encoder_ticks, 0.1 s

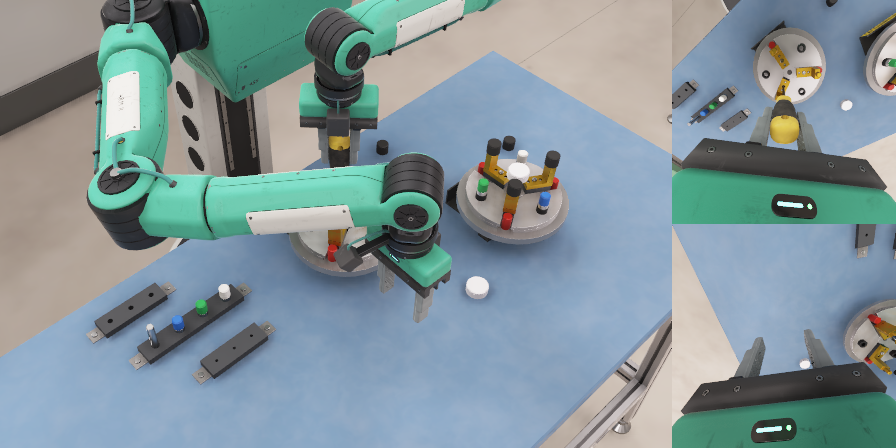R joints 91 35 -77 77 -92 103 -48, 696 -241 222, 0 0 -100, -100 0 0, 56. L joints 107 -2 -87 90 -72 94 -131, 459 -150 267, -1 1 -100, 69 72 0, 32. Torso joints 623. Base. Camera 1135 -741 1116, -50 43 -75, 66 75 0
3089,2448,1173,2924,999,3225,1499,56,3268,2029,1064,3068,1225,3113,553,32,623,0,0,2048

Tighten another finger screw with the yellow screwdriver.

3089,2449,1173,2926,999,3226,1500,56,3292,2029,1054,3066,1245,3102,771,0,623,0,0,2048
